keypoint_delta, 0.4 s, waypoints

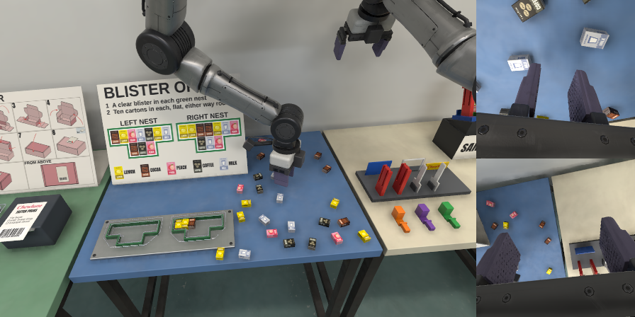R 301 252 743, -2 93 37, 100 0 6, 94. L 97 527 561, 0 100 0, 47 0 88, 35. Base. Camera 576, -4 63 78, 100 6 0

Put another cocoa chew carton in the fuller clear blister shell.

R500500500 L613503556509500493489500506 B500500500
